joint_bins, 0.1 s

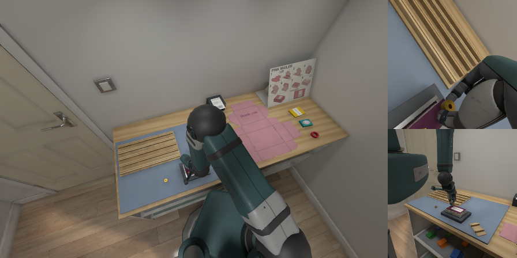R joints -60 60 126 -44 -4, 261 379 71, 4 -1 -100, 45 89 1, 4, tips 16 35 123, 16 65 125, 6 44 64. Torso joints 837. Base. Head 26 57. Camera 3 204 955, 48 24 -84, 44 -90 0

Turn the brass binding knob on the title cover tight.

131 134 130 113 169 0 128 129 128 128 127 128 128 128 128 128 128 128 128 128 128
